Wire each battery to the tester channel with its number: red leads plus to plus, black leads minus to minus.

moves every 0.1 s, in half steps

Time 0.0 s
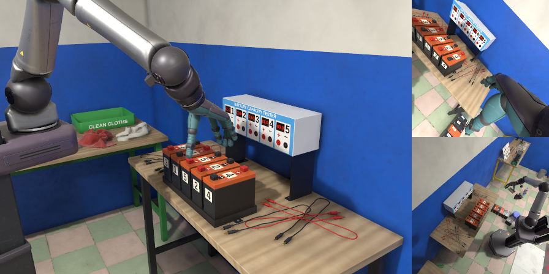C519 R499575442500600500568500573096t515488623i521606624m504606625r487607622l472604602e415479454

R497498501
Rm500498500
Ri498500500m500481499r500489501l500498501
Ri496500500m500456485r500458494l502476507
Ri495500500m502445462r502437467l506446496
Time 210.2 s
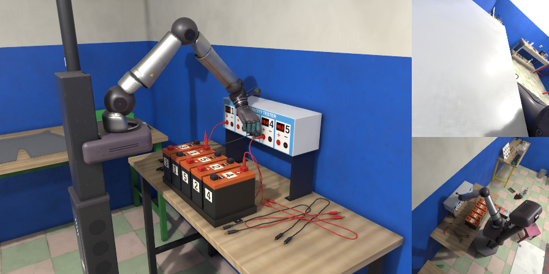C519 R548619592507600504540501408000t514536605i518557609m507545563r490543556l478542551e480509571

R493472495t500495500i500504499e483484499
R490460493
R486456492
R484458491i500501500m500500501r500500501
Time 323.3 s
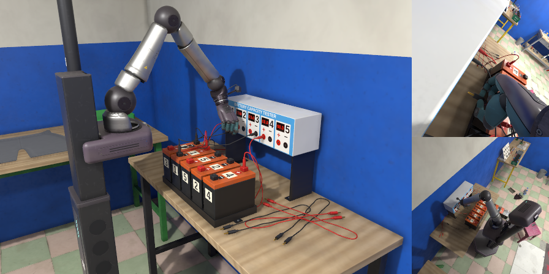C519 R525620604496598519547519414000t517536605i519556607m507545563r490543556l478542550e464499580

hold
hold
hold
R510496507501502498500
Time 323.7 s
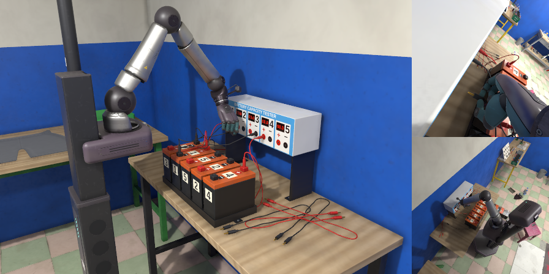C519 R525620604497598519547518414000t517536605i519556607m507545563r490543556l478542550e464499580

R520494515501504498500
R530494521500506500500
R534496523
R531498520500504500500
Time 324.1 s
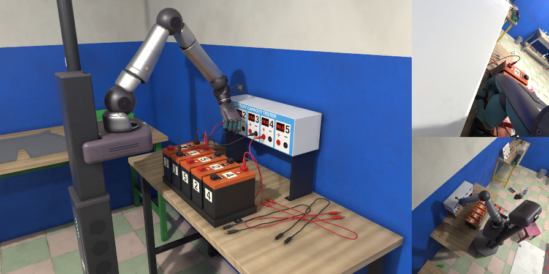C519 R529620607497598519545518413000t517536605i519556607m507545563r490543556l478542550e466501582

R526498515
R516498509
R509498504
hold
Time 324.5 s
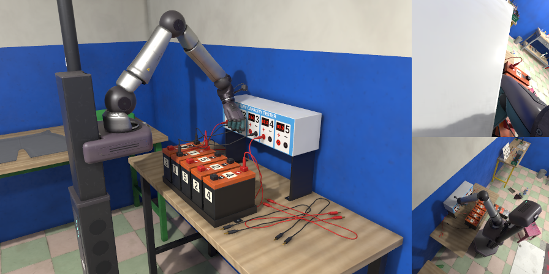C519 R532619609497598519544518412000t517536605i519556607m507545563r490543556l478542550e468503583

hold
hold
hold
R505498504500502500500
R514498508499504502500
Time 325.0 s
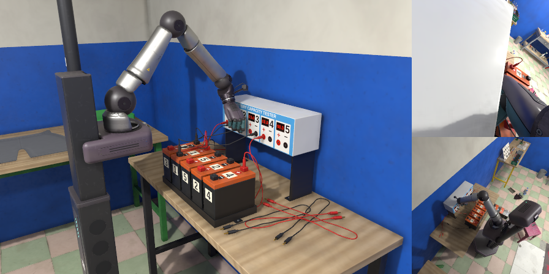C519 R533619609498598519544518412000t517536605i519556607m507545563r490543556l478542550e468503583

R522498514499508502500
R527498518500512504500
R525498517500512504500
R525498517t506521487i506478481
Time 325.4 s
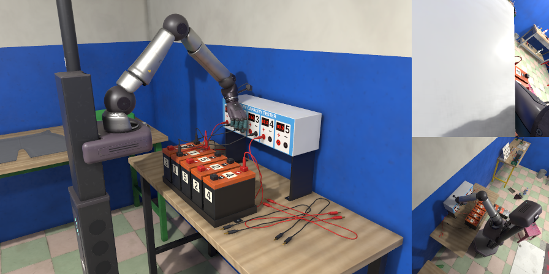C519 R535619611497598518539518410000t516537605i519556608m507545563r490543556l478542550e471506584

R521498513
R517498511500502500500t505521486i505478483
hold
hold
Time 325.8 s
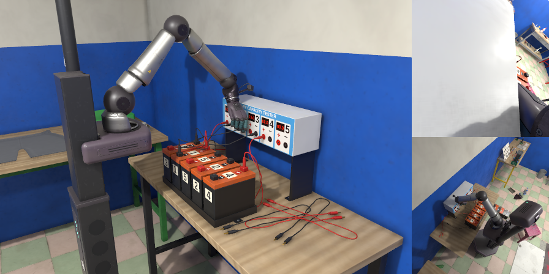C519 R536620611497598518537518409000t514537604i519556608m507545563r490543556l478542550e473507585

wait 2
R507498505500500500500t504511494i503488493
R499498497t501500500i500499500
R497492497500500500500t500498500i500502500
R496486494t500496501i500503500
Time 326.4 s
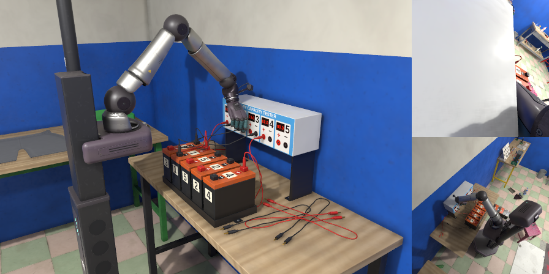C519 R536619611498598519537518409000t513536605i518558608m507545563r490543556l478542550e472506584

R496472490t500496501i500503499
R493460486
R490454483t501498499i500501500
R487460484t501500499i500501500m500500501r500499501l500500501
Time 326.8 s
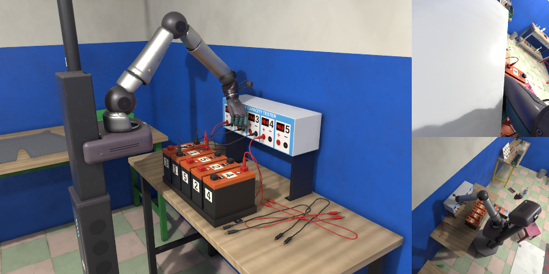C519 R535615610498598519537518409006t513532605i518561608m507545563r490543556l478542550e469503582

R490472487t503501500m500499505r500498503l500499503
Rt503500501m500498507r500497505l501497504
Rt503500501m500499507r500498506l500499504
Rm499500506r500500504l500499503
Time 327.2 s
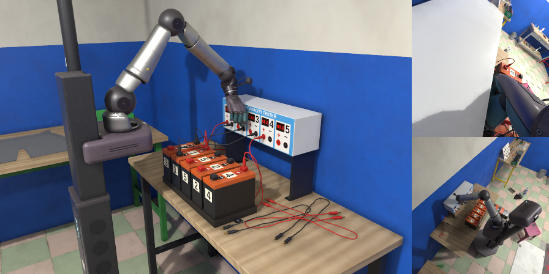C519 R534611609497598519536518409005t516532606i518562608m507543569r490540561l478539554e468501580

Rm499501504r500500504l500500502
Rr500500502l501500502
R496496498t500496500i499504500m500500502r500500502
R491484505r500500502l501500502e487494505
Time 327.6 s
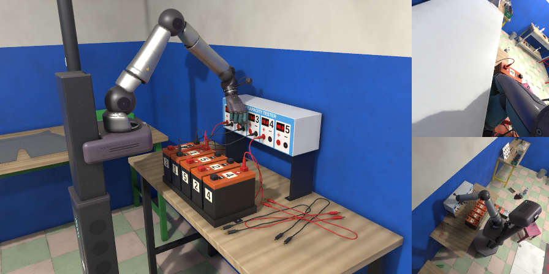C519 R534611609497598519536518409007t517531606i518563608m506544573r490540565l479539557e467501580

R481472514499500497500l500500502
R458464537496496494500
R433464561495494491500l500500501
R407474591490490487500
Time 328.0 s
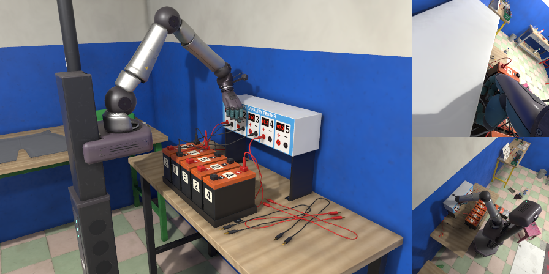C519 R531607612499598518538517409011t517528606i517566608m506543574r490540566l479539559e463499582

R393484613489488485500
R389498629485486483500
R395508640486484481500e463522587
R408526646487482484500e474540602
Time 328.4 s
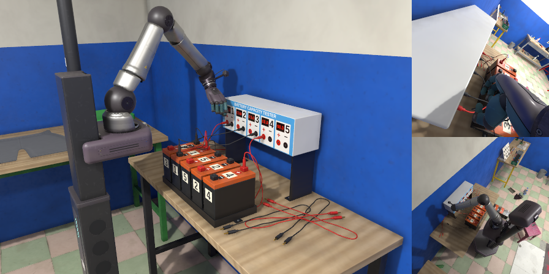C519 R515605629506599512544508411011t517528606i517566608m506543574r490540566l479539559e456499591

R424542650489480485500
R445568646491478490500
R468590638493478495500
R491614620495480502500
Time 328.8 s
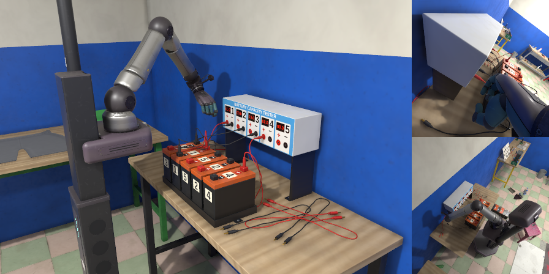C519 R503614654512599506555498416011t517528606i517566608m506543574r490540566l479539559e454509608

R508632603496482505500
R517648583497484507500
R523656568499486508500e531640572
R522656551e524638560
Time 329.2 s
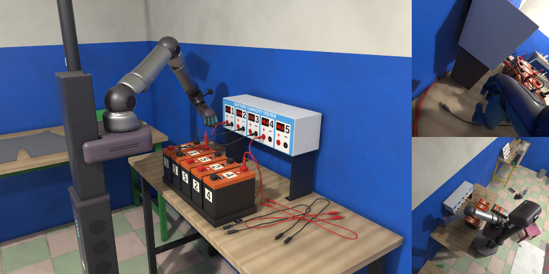C519 R505636670509600504562498422011t517528606i517566608m506543574r490540566l479539559e459529622

R519646536502492505500e518630551
R513624521
R509596510
R506562502
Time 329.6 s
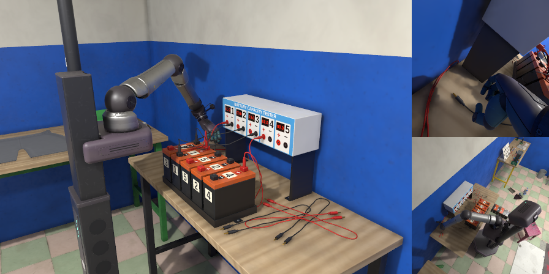C519 R507657675506600505565499424011t517528606i517566608m506543574r490540566l479539559e462547629

R503534499
R501514498500500500500
hold
hold
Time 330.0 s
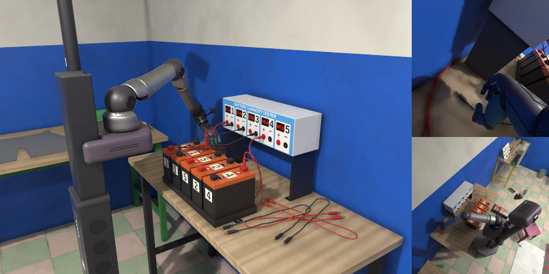C519 R507661675506600505565500424011t517528606i517566608m506543574r490540566l479539559e462551630

hold
hold
R511516505
R521538511502502501500
R530562517502504501500
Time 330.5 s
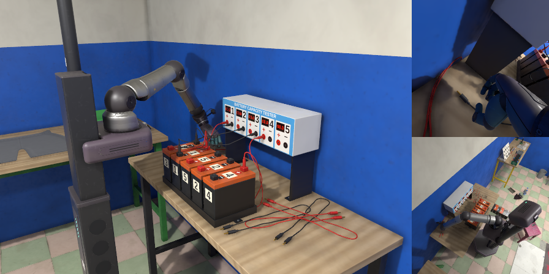C519 R508662676506600505565500424011t517528606i517566608m506543574r490540566l479539559e462554630

R529576519
R521572513500504500500
R513558505
R506534502
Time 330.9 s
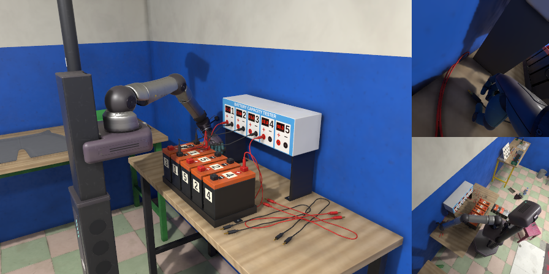C519 R512674679506600504563500422011t517528606i517566608m506543574r490540566l479539559e463569631

R501516498
hold
hold
hold
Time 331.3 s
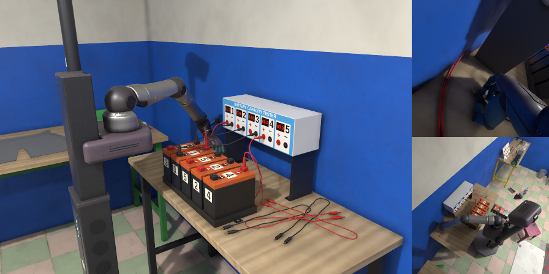C519 R513677679506600504563500422011t517528606i517566608m506543574r490540566l479539559e463572631

Rt501505500i501495500
hold
Ri500495500
Ri500495500
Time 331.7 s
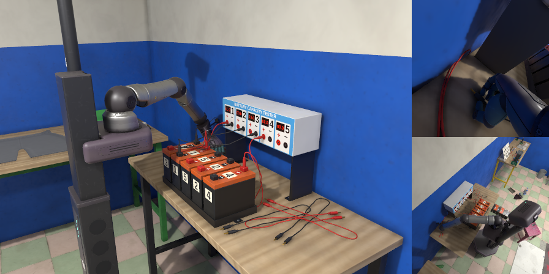C519 R513677679506600504563500422004t518533606i518561608m506543574r490540566l479539559e463571631

Ri501495500
Rt500501500i501495500
Ri500499500
R499500497t501508496i501492495m500500498r500500498l500500499
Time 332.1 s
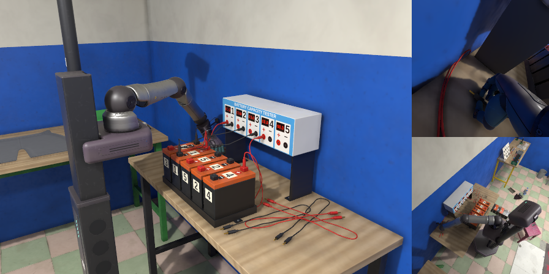C519 R513677679506600504563500422002t518533606i519557608m506543574r490540566l479539559e463571631

Rt502517490i503484489m500500497r500500497l500500497
Rt503523485i505479484m500500497l501500497
R501500498i505481486m500500497r500500497
Rt503523486i505479485m500500497r500500497l501501498
